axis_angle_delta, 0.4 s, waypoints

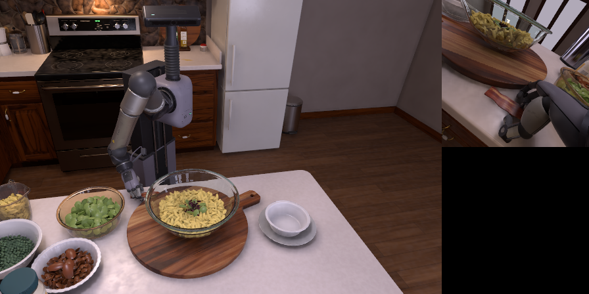R 216 -406 2, 26 28 -92, 72 -69 0, 26, tips 14 13 90, 13 66 91, 5 37 62, -8 34 55. Camera 946 -1073 827, -43 73 -53, 85 53 4

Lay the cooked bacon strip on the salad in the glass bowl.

position: 0.0 0.0 -0.4; rotation: -0.98 -0.06 -0.20 0.1; gripper: 2.5; thumb: 0.0 0.1 0.0; index: 0.0 -0.2 0.0; middle: 0.0 0.0 0.1; ring: 0.0 0.0 0.0
